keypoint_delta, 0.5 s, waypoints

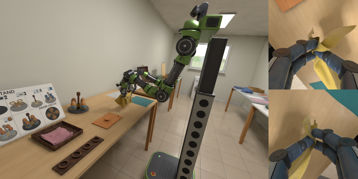R 16 392 1359, 0 100 -1, 99 0 14, 0, tips 0 -6 146, 12 6 147, -12 4 146. L -67 392 1170, 0 100 1, -55 0 84, 0, tips 0 10 145, 12 -1 145, -12 -1 147. Base. Camera 1381, 3 26 97, 99 -11 0

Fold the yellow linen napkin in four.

R510515495493499503492500504t500525485i500480490m500483491 L509514494493499503493500503t500476487i500516491m500520490 B500500500
